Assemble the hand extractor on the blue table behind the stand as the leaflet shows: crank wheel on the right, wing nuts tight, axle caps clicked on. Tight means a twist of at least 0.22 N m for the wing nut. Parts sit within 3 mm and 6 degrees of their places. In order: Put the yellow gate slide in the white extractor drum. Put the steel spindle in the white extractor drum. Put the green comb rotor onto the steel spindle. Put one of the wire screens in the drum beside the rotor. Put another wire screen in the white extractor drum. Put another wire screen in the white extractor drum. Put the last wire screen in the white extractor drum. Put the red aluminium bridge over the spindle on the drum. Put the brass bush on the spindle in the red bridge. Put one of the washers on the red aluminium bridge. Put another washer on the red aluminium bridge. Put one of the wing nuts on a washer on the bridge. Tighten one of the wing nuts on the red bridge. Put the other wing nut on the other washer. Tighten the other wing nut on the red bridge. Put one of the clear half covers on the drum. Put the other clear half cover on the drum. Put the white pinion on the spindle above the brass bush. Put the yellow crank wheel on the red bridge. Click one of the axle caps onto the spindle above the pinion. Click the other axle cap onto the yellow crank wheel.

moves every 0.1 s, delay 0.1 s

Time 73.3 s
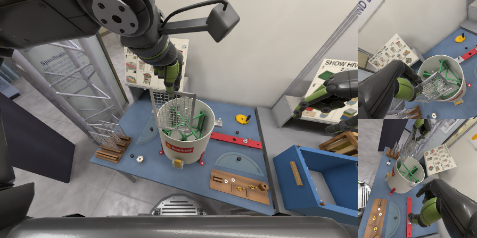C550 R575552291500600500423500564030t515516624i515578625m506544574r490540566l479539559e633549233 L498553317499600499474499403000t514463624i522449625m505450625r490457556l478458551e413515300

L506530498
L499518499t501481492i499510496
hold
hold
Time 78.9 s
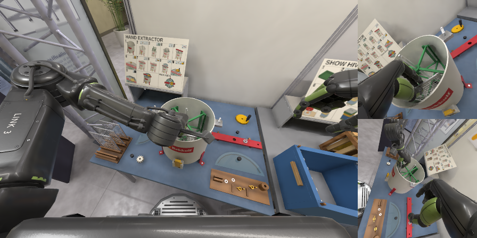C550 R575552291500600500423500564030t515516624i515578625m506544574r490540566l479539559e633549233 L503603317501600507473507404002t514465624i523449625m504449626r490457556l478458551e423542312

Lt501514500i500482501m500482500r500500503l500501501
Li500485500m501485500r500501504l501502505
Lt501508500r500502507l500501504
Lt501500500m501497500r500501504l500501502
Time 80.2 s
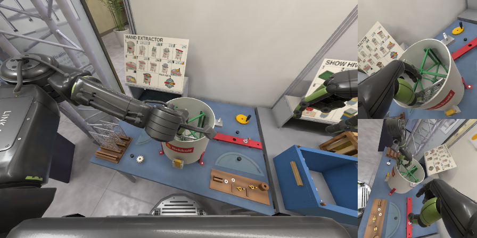C550 R575552291500600500423500564030t515516624i515578625m506544574r490540566l479539559e633549233 L503596317501600507473507404029t515475624i524431626m506431625r490460565l478460559e422537311

L480471501499500500500l500501501
L464483503
L452496505499500500500
L447506506
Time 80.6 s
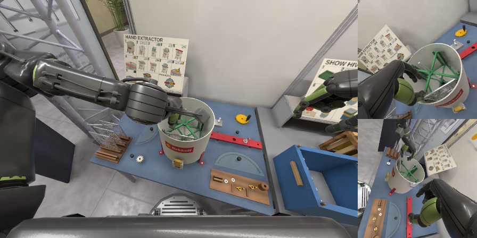C550 R575552291499600500423500564030t515516624i515578625m506544574r490540566l479539559e633549233 L494585319501600507473507404029t515475624i524431626m506431625r490460566l479461560e410531305

L448511506499500500500e448514464
L449514505
L450515505499499500500
L450517505498499501500
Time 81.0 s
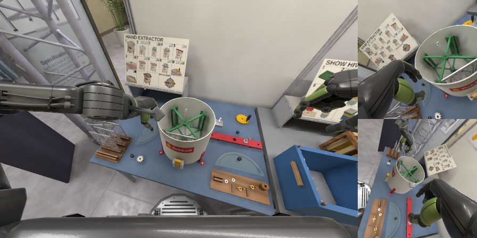C550 R575552291500600500423500564030t515516624i515578625m506544574r490540566l479539559e633549233 L472589322501600505473506404029t515475624i524431626m506431625r490460566l479461560e387538289

L450517505
L450516506499500500500
L450516506
L450516506
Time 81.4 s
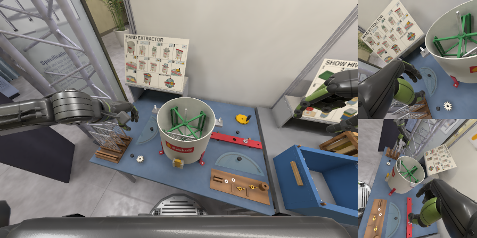C550 R575552291500600500423500564030t515516624i515578625m506544574r490540566l479539559e633549233 L450597325501600503474503404029t515475624i524431626m506431625r490460566l479461560e372547268

L450517506499499500500
L450517506
L450516506
L450516506499500500500
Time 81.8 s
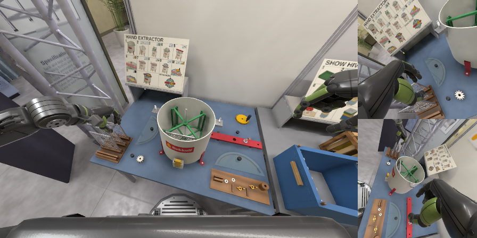C550 R575551291500600500423500564030t515516624i515578625m506544574r490540566l479539559e633549233 L427604328501600502475502403029t515475624i524431626m506431625r490460566l479461560e366552249

L451516506
L452518506499500501500
L456521506
L470525504500499500500
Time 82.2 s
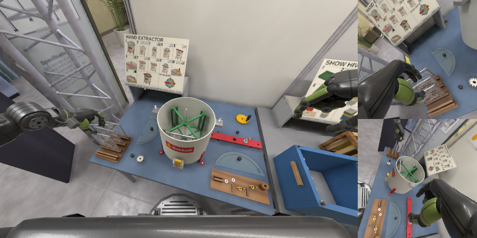C550 R575551291500600500423500564030t515516624i515578625m506544574r490540566l479539559e634549233 L405612330500600500475500403029t515475624i524431626m506431625r490460566l479461560e365553240

L486526502
L496516501
L500504500500500501500
hold
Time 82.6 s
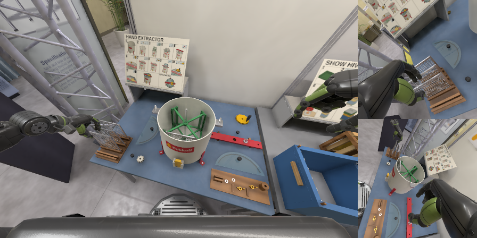C550 R575551291500600500423500564030t515516624i515578625m506544574r490540566l479539559e634549233 L397622332500600500476500403029t515475624i524431626m506431625r490460566l479461560e365553240

hold
hold
hold
L501500500
L502500500
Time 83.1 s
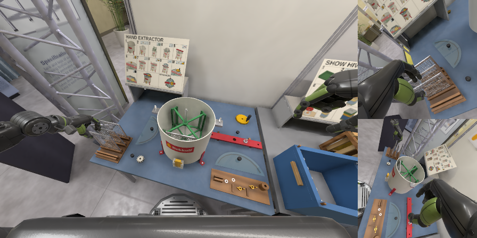C550 R575551291500600500423500564030t515516624i515578625m506544574r490540566l479539559e634549233 L397622332500600500476500403029t515475624i524431626m506431625r490460566l479461560e365553240

hold
L501499500
hold
hold
L502506506500501500500t500495500i500506500m500505500
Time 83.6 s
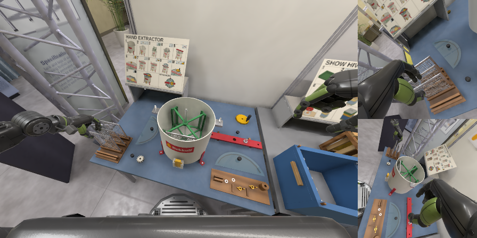C550 R575551291500600500423500564030t515516624i515578625m506544574r490540566l479539559e634549233 L397622332500600500476500403029t515475624i524431626m506431625r490460566l479461560e365553240

L504513511500502500500
L503518508500502500500t500495500i500507500m500505500
L501519503t500496500i500507500m500506500
L499512500t500496500i500507500m500505500
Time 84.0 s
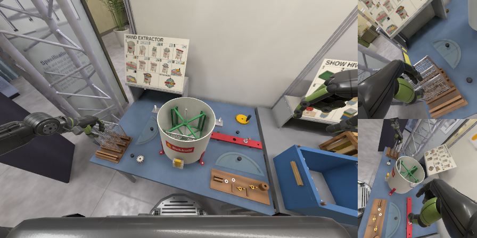C550 R575551291500600500423500564030t515516624i515578625m506544574r490540566l479539559e634549233 L398629335500600500473500404017t515470624i524438626m506437625r490460566l479461560e366554245

Lt500496500i500507499m500505500
Lt500496500i500507499m500503500
Lt500496500i500506500m500503501
Lt500495500m500503501
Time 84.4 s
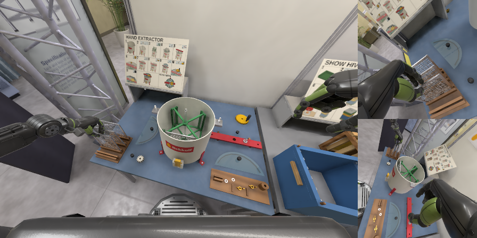C550 R575552291500600500423500564030t515516624i515578625m506544574r490540566l479539559e633549233 L398629336500600502473502404004t515466624i524447625m506445624r490460566l479461560e365555246

Lt500501500i499502500m500503501
L500504499t500498499i499503499m500499500
Lt501491497i498507497m500502498r500500499l500499499
Lt502482494i498509496m500505496r500500497l501500497
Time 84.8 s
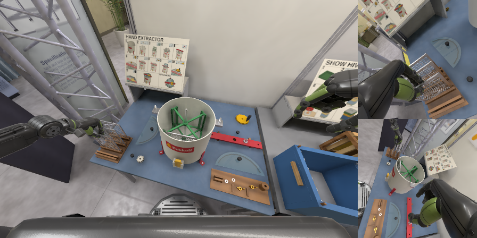C550 R575551291500600500423500564030t515516624i515578625m506544574r490540566l479539559e634549233 L398631335500600500473500404002t515465624i524449626m506447625r490460566l479461560e366555246

Lt502479492i497510496m500507496l501500497
Li496511496r500500497l501499497
Lr500500497l501500497
Li497512495m499506497r500500497l500500498
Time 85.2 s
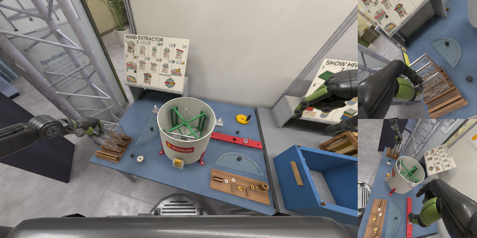C550 R575551291500600500423500564030t515516624i515578625m506544574r490540566l479539559e634549233 L398631335500600500473500404000t515462624i523449626m507448624r490460562l479460556e366555246

Lt502482493r500500497l500500498
hold
Lr500499497l500499498
L500497500
L500487500
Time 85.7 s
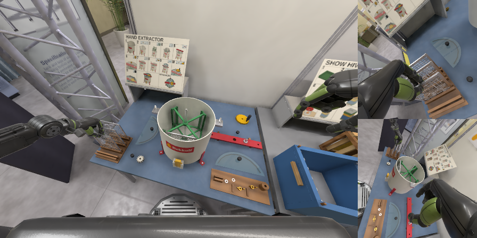C550 R575551291500600500423500564030t515516624i515578625m506544574r490540566l479539559e634549233 L398631335500600500473500404000t516463624i526449626m506448624r491459558l479460553e366555246

L500474499r499499498l500499498
L501461499
L501450499
L501446499m499507496r500498499
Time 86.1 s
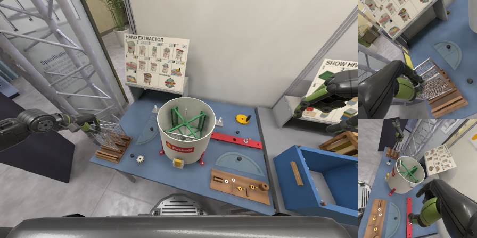C550 R575551291500600500423500564030t515516624i515578625m506544574r490540566l479539559e634549233 L398618335500600500474500404000t515462624i525450625m507447624r490458556l478459551e365553242

L500446499
L501447499
L501447499500500499500
L501447500
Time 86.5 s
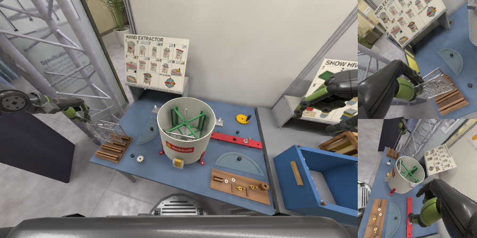C550 R575551291500600500423500564030t515516624i515578625m506544574r490540566l479539559e634549233 L399594335500600501474500404000t515462624i525450625m506447624r490457556l478459551e365551241

L501447500501500500500
L503447501
L506447501
L512448502
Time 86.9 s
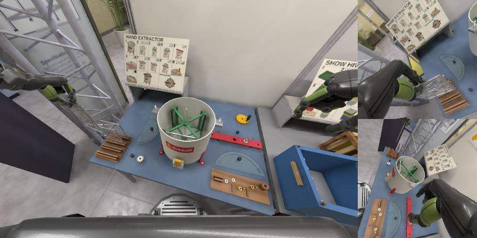C550 R575551291500600500423500564030t515516624i515578625m506544574r490540566l479539559e634549233 L399574335500600502474502404000t515462624i525450625m506447624r490457556l478459551e366550244

L518450503500500500500e506483526
L527456505e507480526
L534462507
L542471508500500500500
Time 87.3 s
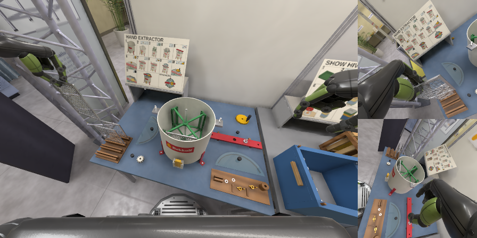C550 R575551291500600500423500564030t515516624i515578625m506544574r490540566l479539559e634549233 L409551337501600502474502404000t515462624i525450625m506447624r490457556l478459551e370541259

L547479509501500500500
L549488510
L550494510501500500500
L551499510t504482493m499508496e520485529
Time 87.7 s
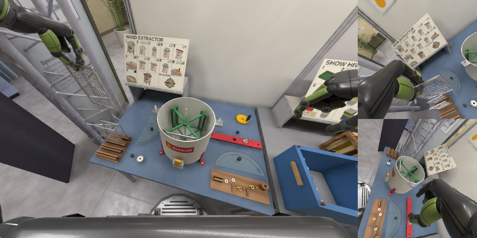C550 R575552291500600500423500564030t515516624i515578625m506544574r490540566l479539559e633549233 L427543340501600503474503404000t515462624i525450625m506447624r490457556l478459551e374535269

L551502510e522485528
R500499499 L551503509e524486528
L551503509501500500500
L551503510
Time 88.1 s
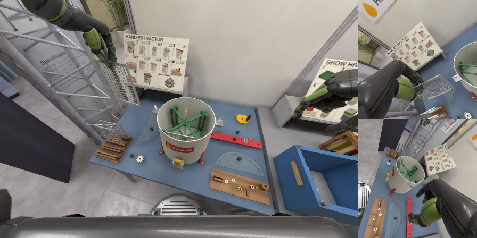C550 R575551291500600500423500564030t515516624i515578625m506544574r490540566l479539559e633549233 L450544345501600503474503404000t515462624i525450625m506448624r490457556l478459551e384528282

L550504510501499499500
L550504509
L550503509e537489523
L550503509e539489521
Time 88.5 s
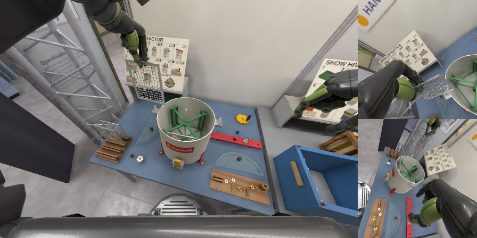C550 R575552291500600500423500564030t515516624i515578625m506544574r490540566l479539559e633549233 L473546350501600504474504403000t515462624i525450625m506448624r490457556l478459551e399524295

L550503509502500500500e542492520
L549506509e542496518
L548510509e543499516
L545517508501500499500e540503514
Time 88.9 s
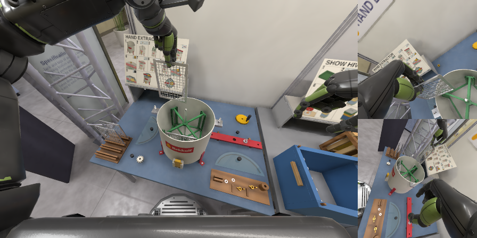C550 R575552291500600500423500564030t515516624i515578625m506544574r490540566l479539559e633549233 L498549355501600505474505403000t515462624i525450625m506448624r490457556l478459551e422520305

L539524507
L523528504
L508527501
L500517499
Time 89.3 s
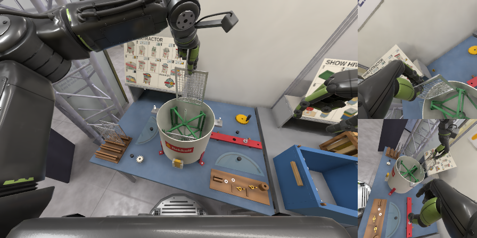C550 R575552291500600500423500564030t515516624i515578625m506544574r490540566l479539559e632549233 L512559357501600505474505403000t515462624i525450625m506448624r490457556l478459551e431524309

hold
hold
hold
Li495511495
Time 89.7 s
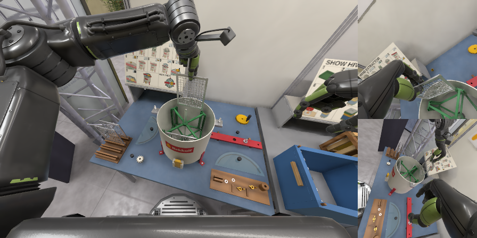C550 R575552291500600500423500564030t515516624i515578625m506544574r490540566l479539559e633549233 L513563358501600506474506404000t515462624i525450625m506448624r490457556l478459551e432526310

hold
L497498498
hold
hold
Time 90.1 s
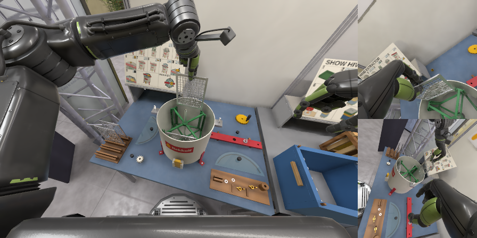C550 R575552291500600500423500564030t515516624i515578625m506544574r490540566l479539559e633549233 L512563357501600506474506404000t515462624i524450625m506448624r490457556l478459551e431526310

hold
hold
hold
L499499499501499500500
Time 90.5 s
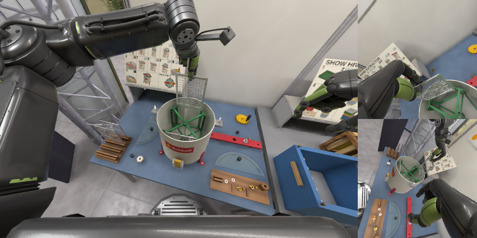C550 R575552291500600500423500564030t515516624i515578625m506544574r490540566l479539559e633549233 L512563357501600506474506404000t515462624i524450625m506448624r490457556l478459551e431526310

L498500498
L498500498500498500500
L499501498
L499501498500498500500
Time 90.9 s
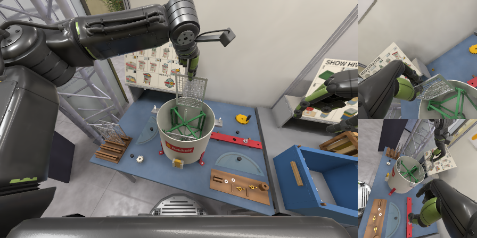C550 R575552291500600500423500564030t515516624i515578625m506544574r490540566l479539559e633549233 L512564357501600506476506403000t515462624i524450625m506448624r490457556l478459551e431526310

L499501498500497500500
L499501498500497500500
L499501498500498501500
L498500498500498501500
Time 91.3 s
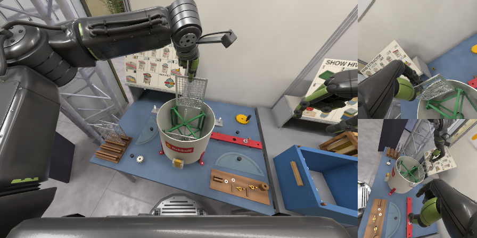C550 R575552291500600500423500564030t515516624i515578625m506544574r490540566l479539559e633549233 L512565357501600506480506402000t515462624i524450625m506448624r490457556l478459551e432526310

hold
L499500499
L499501499
L499502499
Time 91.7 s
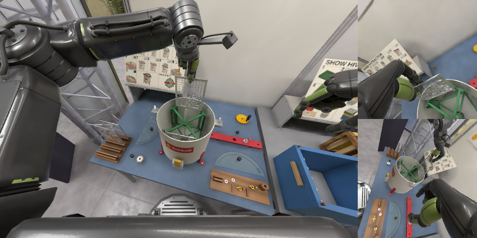C550 R575552291500600500423500564030t515516624i515578625m506544574r490540566l479539559e633549233 L512565357500600506482506402000t515462624i524450625m506448624r490457556l478459551e433526310

L499502499
L499503498t503482493
L499503498
L498504499
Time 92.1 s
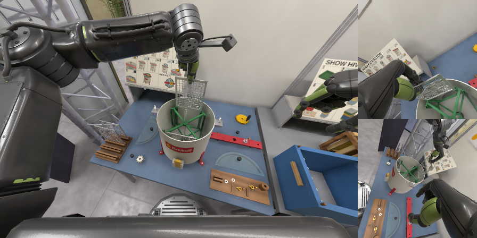C550 R575552291500600500423500564030t515516624i515578625m506544574r490540566l479539559e633549233 L512567357500600506482506402000t515462624i524450625m506448624r490457556l478459551e433527310

L498504499
L499504499501499499500
L499504498e501499500
L499504498
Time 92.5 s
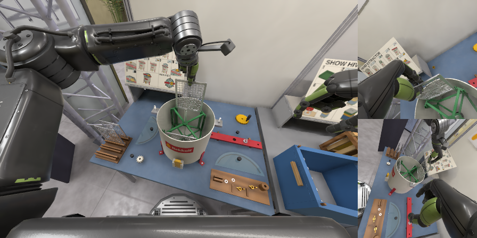C550 R575552291500600500423500564030t515516624i515578625m506544574r490540566l479539559e633549233 L512570357501600507482507402000t515462624i524450625m506448624r490457556l478459551e432528310

hold
hold
hold
L499510498501500500500
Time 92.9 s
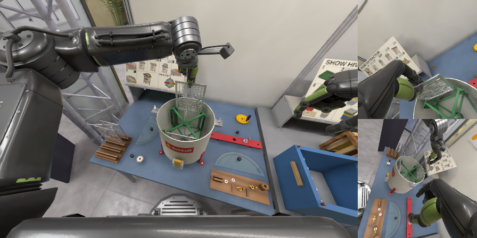C550 R575552291500600500423500564030t515516624i515578625m506544574r490540566l479539559e633549233 L512571357501600507482507402000t515462624i524450625m506448624r490457556l478459551e432528310

L499521497
L499529499
L500533502m500509495
L501536503499501501500e505518505
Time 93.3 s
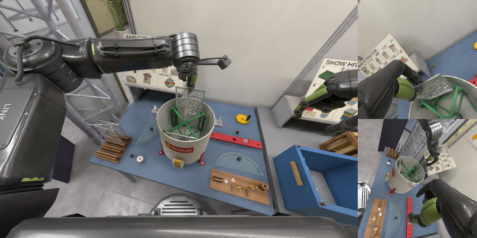C550 R575552291500600500423500564030t515516624i515578625m506544574r490540566l479539559e633549233 L512579356500600507482507402000t515462624i524450625m506448624r490457556l478459551e432532312

L502537504e506516504
L501535503499500500500
L500532501
L499523500500500500500
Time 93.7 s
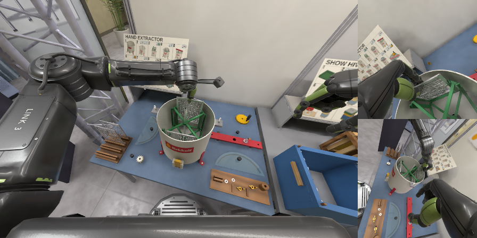C550 R575552291500600500423500564030t515516624i515578625m506544574r490540566l479539559e633549233 L513596358499600506482505402000t515463624i524450625m507448624r490457556l478459551e433540314

L499513499
L499505499t502482494i497510496
hold
hold
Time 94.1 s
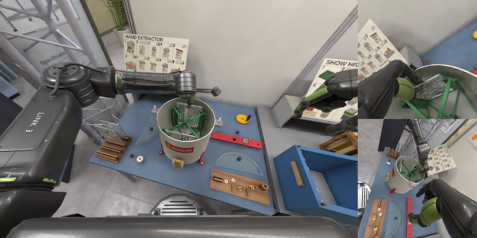C550 R575551291500600500423500564030t515516624i515578625m506544574r490540566l479539559e633549233 L513603358499600505481505402000t515463624i523450626m507448624r490457556l478459551e434544314

hold
Lt503484494i498509496m498507496
Lt501493497i499504498m499503498
Lt500501500i500499500m501500500
Lt500502500i500497500m501497500
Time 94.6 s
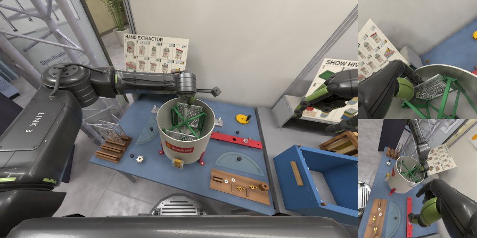C550 R575551291500600500423500564030t515516624i515578625m506544574r490540566l479539559e633549233 L513603358499600505481505402000t515463624i524450625m506448624r490457556l478459551e434544314

Lt500504500i500496500m501495500
Lt500512500i500480501m500487501r500501502l500501502
Li500483500m500487501r500502506l500502505
L499499499t500506500i500489500m499488502r500501504
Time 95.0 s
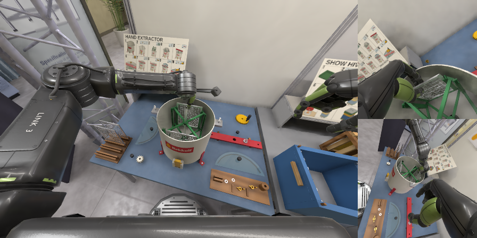C550 R575551291500600500423500564030t515516624i515578625m506544574r490540566l479539559e633549233 L513603358499600505481505402012t515469624i524442626m507443624r490457556l478459551e434544314

Li500498499m499488502r500503504
Lm499488503r500502504l501500502
Lm499487503
Lm499486503l501500502
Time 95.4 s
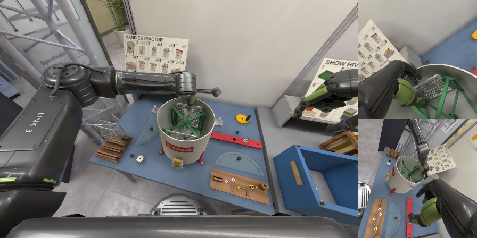C550 R575551291500600500423500564030t515516624i515578625m506544574r490540566l479539559e633549234 L514603358499600506481505402026t515475624i524431625m506437623r490461562l478461556e434544315

Lm500486502r500500502l500500502
Lm500485502
Lr500499501l500500502
L498494505m500485503r500499501
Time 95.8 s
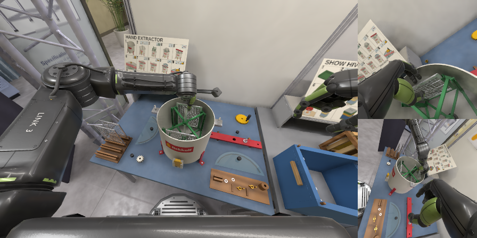C550 R575551291500600500423500564030t515516624i515578625m506544574r490540566l479539559e633549234 L514603358499600506481506402027t515475624i524431625m506435624r490461565l478461558e434544315

L498486505m500484503
L498476504
L498467503m501488502e499481497
L496463499m501506499e498478496
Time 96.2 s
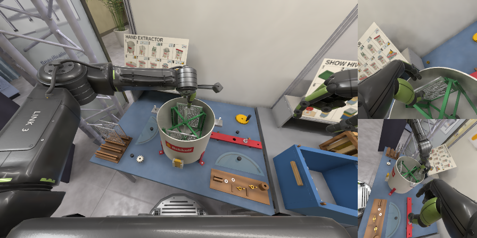C550 R575551291500600500423500564030t515516624i515578625m506544574r490540566l479539559e633549233 L514597358499600506482506402034t515475624i524431625m506421627r490460566l479461560e434542314

L492462496m500511498e494479495
L481465494499501500500
L467470494m500505499
L456481493499501500500m500502500
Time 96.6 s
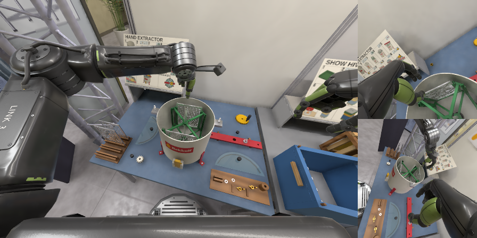C550 R575552291500600500423500564030t515516624i515578625m506544574r490540566l479539559e633549233 L509582358499600505481505402030t515475624i524431625m506429625r490460566l479461560e429533312

L451494493
L450503493e456504483
L451509492499501500500e457506480
L451512491
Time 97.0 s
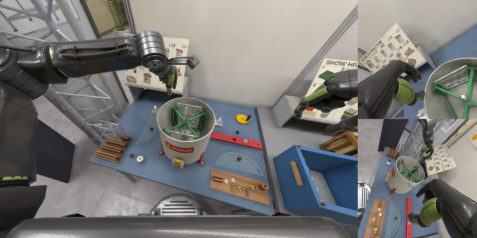C550 R575552291500600500423500564030t515516624i515578625m506544574r490540566l479539559e633549233 L490578355500600505480504402029t515475624i524431625m506431625r490460566l479461560e411533305

L452514491499501500500
L452515492
L451516493499500500500
L452516493e466512468
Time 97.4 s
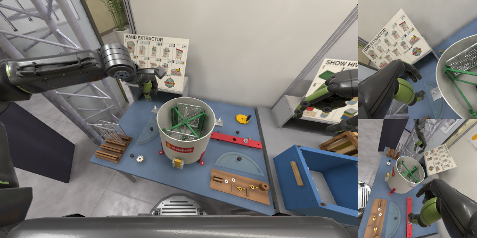C550 R575551291500600500423500564030t515516624i515578625m506544574r490540566l479539559e633549233 L468584352500600504479504402029t515475624i524431625m506431625r490460566l479461560e392538295

L452516492499501500500e471510467
L452516492499501500500e473510465
L452516492499501500500
L453515492
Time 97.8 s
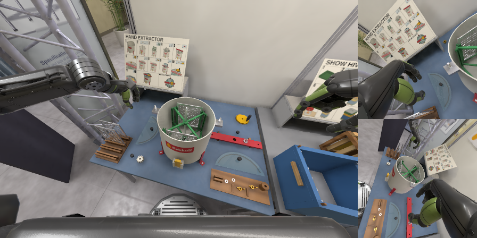C550 R575551291500600500423500564030t515516624i515578625m506544574r490540566l479539559e633549233 L445592349500600502478502403029t515475624i524431625m506431625r490460566l479461560e376545276

L453516492499501500500
L452516492
L453517493
L454518493499500499500
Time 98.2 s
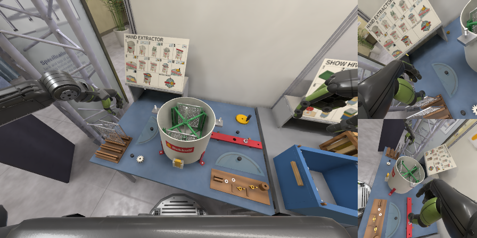C550 R575551291500600500423500564030t515516624i515578625m506544574r490540566l479539559e633549233 L426599346500600501477501403029t515475624i524431625m506431625r490460566l479461560e370549264

L455521493
L459526494500501500500
L464532494
L476533496
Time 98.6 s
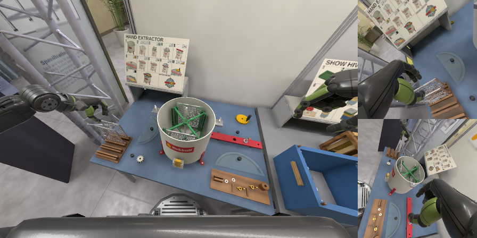C550 R575551291500600500423500564030t515516624i515578625m506544574r490540566l479539559e634549233 L405611343500600501476501403029t515475624i524431625m506431625r490460566l479461560e367553251

L489531498499500500500
L497520500
L500507500
hold
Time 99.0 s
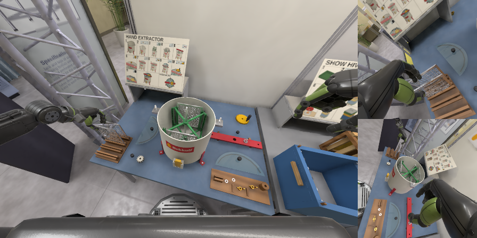C550 R575551291500600500423500564030t515516624i515578625m506544574r490540566l479539559e634549233 L400622342500600500476500403029t515475624i524431625m506431625r490460566l479461560e367554251

hold
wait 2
L501499500
hold
L502499500
